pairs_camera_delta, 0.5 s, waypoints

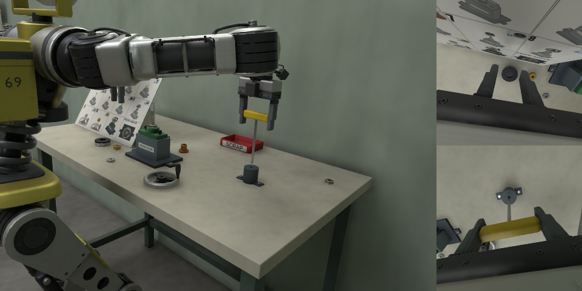R 106 -64 935, -6 95 30, 75 24 -62, 83. L -375 -173 1248, -6 95 30, 75 24 -62, 38. Base. Camera 388, 6 -95 -30

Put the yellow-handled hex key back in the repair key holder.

R: position x=-2 y=+15 z=+6 grip=-10 | L: position x=+0 y=+0 z=+0 | base forward=+0 left=+0 turn_left=+0.0
